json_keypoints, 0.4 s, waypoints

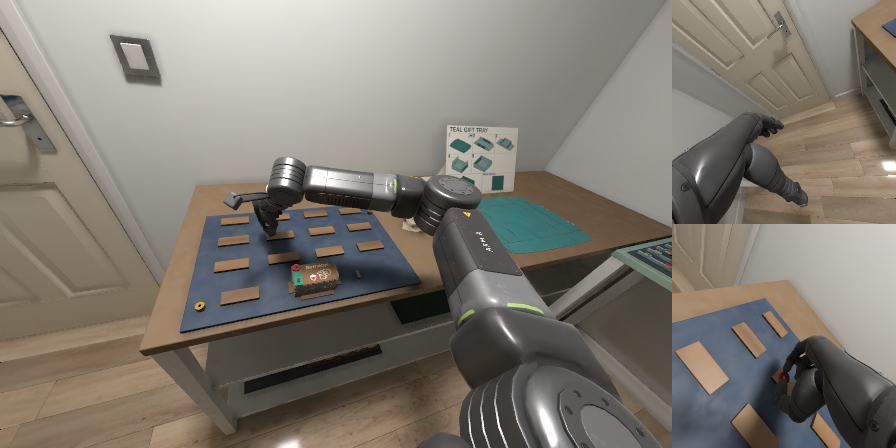R 611 -221 65, 0 0 -100, 100 -1 0, 6, tips 18 32 107, 18 62 108, 7 45 65, -10 42 58, -22 41 52. L 404 450 289, 0 0 -100, -100 0 0, 96, tips 15 12 123, 21 -106 124, 4 -106 125, -13 -107 122, -28 -104 102. Base. Head -38 30. Camera 153 -54 470, 59 -53 -61, -60 -79 11
{"right": {"points": [611.2, -221.1, 184.7, 598.4, -221.2, 64.7, 624.4, -221.6, 64.7], "thumb": [18.1, 32.2, 106.5], "index": [18.3, 61.6, 107.9], "middle": [6.5, 44.7, 64.6], "ring": [-10.0, 41.9, 57.7], "little": [-21.6, 41.0, 52.4]}, "left": {"points": [404.6, 450.2, 409.0, 346.4, 449.8, 289.1, 462.4, 449.9, 288.9], "thumb": [15.1, 12.0, 123.1], "index": [21.1, -105.7, 124.2], "middle": [4.0, -106.2, 125.3], "ring": [-12.5, -106.9, 121.5], "little": [-28.1, -104.4, 102.2]}, "base": [0.0, 0.0, 0.000], "head": [-0.658, 0.527]}

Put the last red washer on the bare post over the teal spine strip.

{"right": {"points": [517.2, -220.0, 195.0, 508.4, -225.2, 75.0, 525.4, -214.6, 75.0], "thumb": [17.9, 35.5, 104.8], "index": [18.4, 58.6, 106.2], "middle": [6.5, 44.2, 64.9], "ring": [-10.1, 42.1, 57.5], "little": [-21.0, 40.6, 52.6]}, "left": {"points": [404.8, 449.9, 408.8, 346.5, 449.5, 288.9, 462.5, 449.6, 288.6]}}
